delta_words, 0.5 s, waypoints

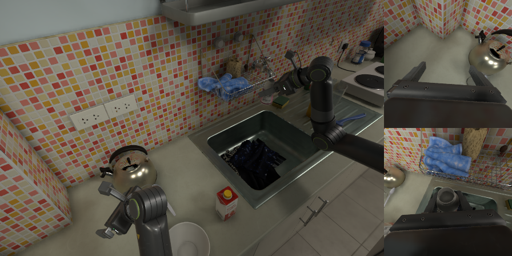R 273 446 716, -60 64 47, 62 1 78, 44. L -252 564 280, -66 71 26, 37 0 93, 110. Camera 759, -3 66 75, 100 5 0

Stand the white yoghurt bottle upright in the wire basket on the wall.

R right 59 up 64 away 71 cw 18 close 3 L right 0
